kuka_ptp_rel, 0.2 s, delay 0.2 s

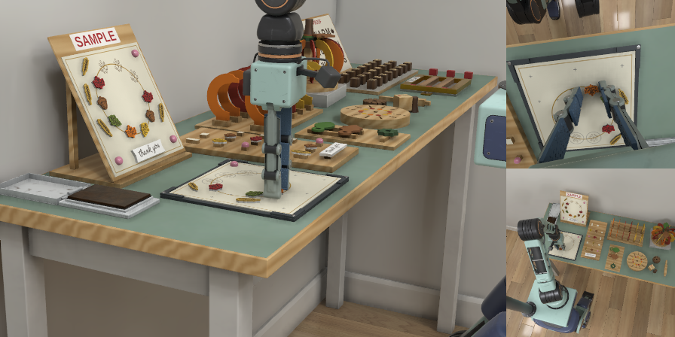R joints -26 32 -8 125 11 23 0, 396 122 28, 0 0 -100, -15 99 0, 34. Torso joints 335. Base. Camera -104 1221 401, 42 -86 -28, -90 -45 2

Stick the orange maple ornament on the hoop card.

PTP_REL {A1 -5.58, A2 -0.75, A3 -5.31, A4 2.61, A5 -3.43, A6 -4.65, A7 4.09}
